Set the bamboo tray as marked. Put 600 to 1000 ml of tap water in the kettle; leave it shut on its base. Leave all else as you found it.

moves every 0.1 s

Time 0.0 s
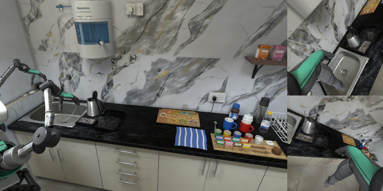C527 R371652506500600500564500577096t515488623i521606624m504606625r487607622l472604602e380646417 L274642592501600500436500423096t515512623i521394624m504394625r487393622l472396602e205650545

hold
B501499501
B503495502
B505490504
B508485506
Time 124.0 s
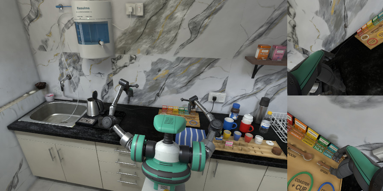C527 R618731616500600500524500597031t515524625i523570625m506570625r490540566l478539559e641706514 L472678581501600500480500402096t515512623i521394624m504394625r487393622l472396602e436700525

R517471486500501499500t500483500i500517500m500517500
R530479477501503499500t500486500i500514500m500514500
R541488470501503500500m500508500e531500471
R548497465501504500500i500503500e535504464
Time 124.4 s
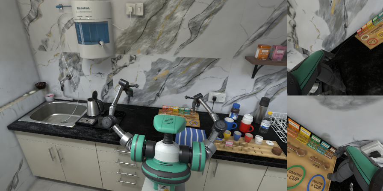C527 R628723608501600501527498596067t515506625i523588625m507588625r490540566l478539559e648704507 L472678581501600500480500402096t515512623i521394624m504394625r487393622l472396602e436700525

R549499464501504500500e533506461
R548499463501504499500e529507463
R548499464500503499500e525509463
R548499464500503499500e522511463
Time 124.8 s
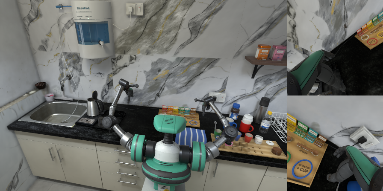C527 R648723593502600503532497595069t515504625i524589625m507589625r490540566l478539559e660707492 L472678581501600500480500402096t515512623i521394624m504394625r487393622l472396602e436700525

R548500464501503500500e519510464
R548500464501504500500
R548499464501504500500
R548499464500504499500
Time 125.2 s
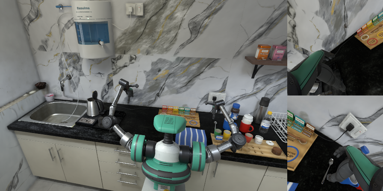C527 R667722579502600505536495593069t515504625i524589625m507589625r490540566l478539559e667711477 L472678581501600500480500402096t515512623i521394624m504394625r487393622l472396602e436700525

R548500464500503499500
R548500464500503499500
R549500464501504500500
R548499464501504500500
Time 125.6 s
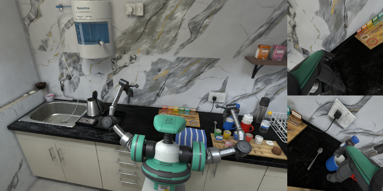C527 R686723565503600505540494591069t515504625i524589625m507589625r490540566l478539559e669716465 L472678581501600500480500402096t515512623i521394624m504394625r487393622l472396602e436700525

R548499464501504499500
R548499464501503499500
R548500464501504499500
R548500464501504499500
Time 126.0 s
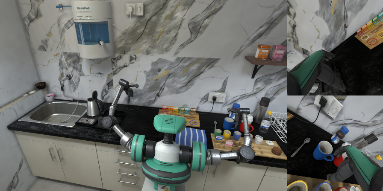C527 R705722550504600507545492589069t515504625i524589625m507589625r490540566l478539559e670719456 L472678581501600500480500402096t515512623i521394624m504394625r487393622l472396602e436700525

R548500464501504499500
R548500464501503499500
R548500464501504499500
R548500464501504499500
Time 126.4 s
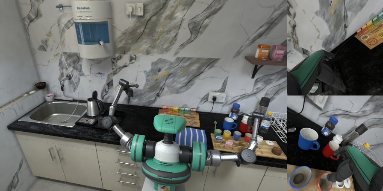C527 R725723536505600508549490586069t515504625i524589625m507589625r490540566l478539559e670720452 L472678581501600500480500402096t515512623i521394624m504394625r487393622l472396602e436700525

R545503466500504499500
R536512473
R526521481500502499500
R515524489
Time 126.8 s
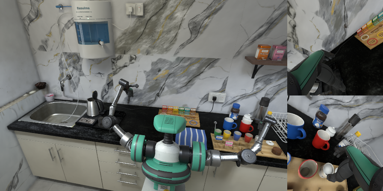C527 R740727525506599509552490585069t515504625i524589625m507589625r490540566l478539559e670720451 L472678581501600500480500402096t515512623i521394624m504394625r487393622l472396602e436700525

R506522495
R501513499
hold
hold
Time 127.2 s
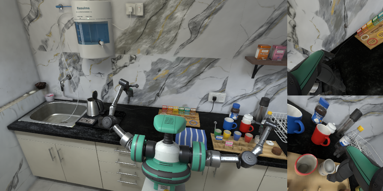C527 R741733524506599509553489584069t515504625i524589625m507589625r490540566l478539559e669722448 L472678581501600500480500402096t515512623i521394624m504394625r487393622l472396602e436700525

hold
hold
hold
R499499500
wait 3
R498505499
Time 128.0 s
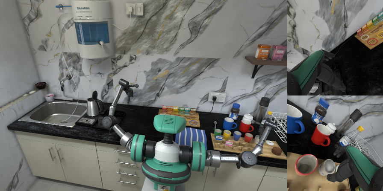C527 R741733524506599509553489584069t515504625i524589625m507589625r490540566l478539559e669722448 L472678581501600500480500402096t515512623i521394624m504394625r487393622l472396602e436700525

R496511499
R497516498
R499517499
R500517499
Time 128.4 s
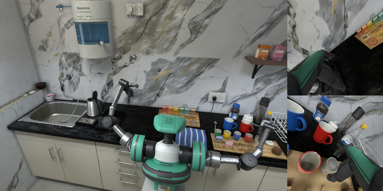C527 R740738523506599509553489584069t515504625i524589625m507589625r490540566l478539559e669723444 L472678581501600500480500402096t515512623i521394624m504394625r487393622l472396602e436700525

R499515500
R500509499
hold
hold
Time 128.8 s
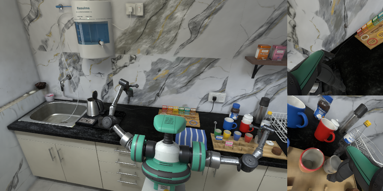C527 R740743523506599509553489584069t515504625i524589625m507589625r490540566l478539559e669724443 L472678581501600500480500402096t515512623i521394624m504394625r487393622l472396602e436700525

hold
Rt500503500i500495500m500495500
hold
Rt500503500i500495500m500495500
Rt500503500i500495500m500495500
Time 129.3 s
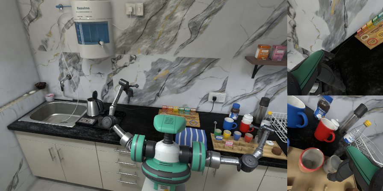C527 R740743523506599509553489584061t515507625i523583625m506583625r490540566l478539559e669724443 L472678581501600500480500402096t515512623i521394624m504394625r487393622l472396602e436700525

Rt500503500i500495500m500495500
Rt500503500i500495500m500500499
Rt500503500i500495500m500502500
Rt500504500i500495500m500502500
